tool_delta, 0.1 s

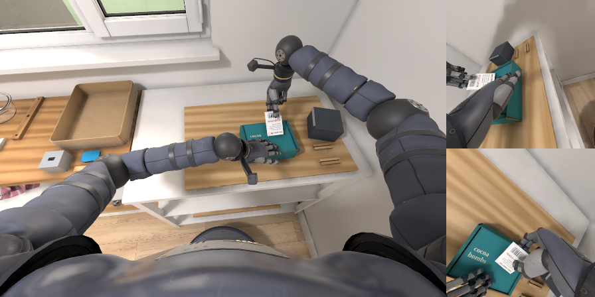R 193 498 453, 12 78 -61, 0 62 79, 19, tips 15 32 124, 24 67 125, 7 65 125, -10 41 63, -22 40 57. L 115 580 277, 3 100 2, -89 3 -46, 30, tips 56 -104 75, 27 -144 97, 2 -154 100, -18 -144 98, -40 -122 86. Base. Camera 638, 0 86 51, 100 0 0

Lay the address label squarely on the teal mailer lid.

R460479483500500500499t500500500i500498500m500498500r500500502l500500501 L503500495497500501496t500500500i500500501m504508509r500501501l500500500 B500500500
